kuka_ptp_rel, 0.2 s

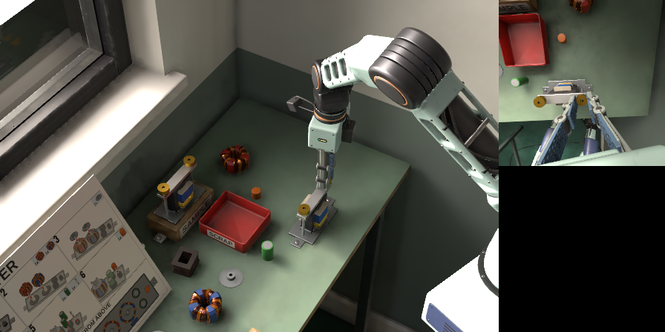R joints -44 38 -46 112 39 46 123, 477 60 864, 0 0 -100, 54 -84 0, 22. Torso joints 327. Camera -369 867 2120, 56 -40 -72, -61 -80 -3

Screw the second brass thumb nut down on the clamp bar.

PTP_REL {A1 0.38, A2 -0.10, A3 0.49, A4 -0.18, A5 -0.39, A6 -0.12, A7 -1.47}
GRIP(37.6)
